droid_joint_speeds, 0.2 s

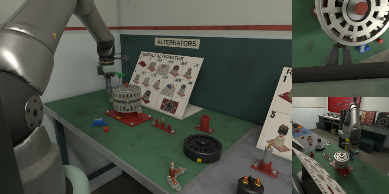R joints 17 52 -8 68 7 60 65, 650 -233 127, 0 0 -100, -100 0 0, 9. Torso joints 545. Base. Camera -272 -118 404, 90 -29 -32, -31 -95 -1

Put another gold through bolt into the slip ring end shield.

[-0.24, 0.06, -0.46, -0.07, 0.42, 0.08, 1.79, 0.93, 0.000, 0.000, 0.000, 0.00]
